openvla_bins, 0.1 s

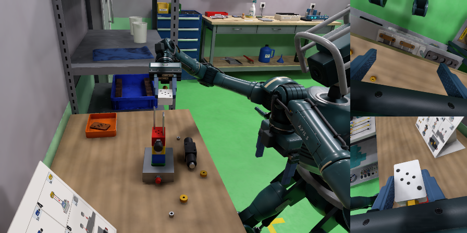R -32 -73 859, 2 85 -52, -100 0 -5, 46. L 269 137 728, -3 88 48, 30 46 -83, 110. Base. Camera 646, 3 -88 -48

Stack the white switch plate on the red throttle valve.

123 132 127 128 128 128 83 128 128 128 128 128 128 255 128 128 128
